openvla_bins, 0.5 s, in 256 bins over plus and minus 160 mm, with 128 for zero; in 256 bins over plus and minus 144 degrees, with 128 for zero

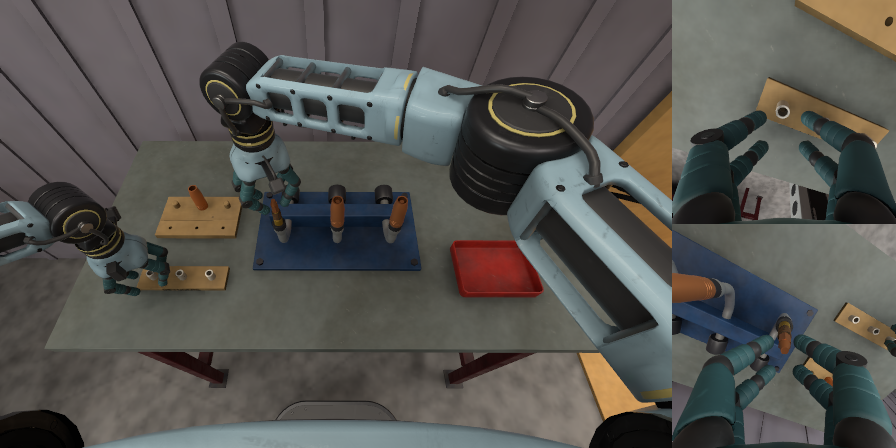R -115 -48 566, 0 55 84, -89 39 -25, 19, tips 18 -18 131, 19 18 131, -19 17 131, -19 -17 131. L -369 105 627, 0 55 84, 92 -32 21, 34, tips 19 25 131, 19 -25 131, -19 -25 131, -19 25 131. Base. Head 0 57. Camera 632, 0 -55 -84

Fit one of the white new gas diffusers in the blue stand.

128 128 128 128 128 128 40 128 130 128 128 127 128 128 127 128 128 130 128 128 129 130 128 128 128 77 128 128 128 128 128 128 128 128 128 128 128 128 128 128 128 128 128
